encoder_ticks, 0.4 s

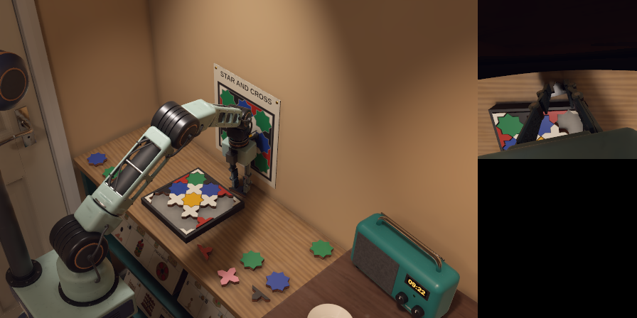R joints 3 51 21 75 -20 54 10, 643 106 33, 7 1 -100, 21 -98 0, 33. Torso joints 313. Base. Camera -295 -927 1241, 52 58 -62, 75 -67 0
2081,2623,2290,2905,1818,2659,2162,33,313,0,0,2048

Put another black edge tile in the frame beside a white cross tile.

2082,2623,2289,2911,1818,2649,2163,10,313,0,0,2048
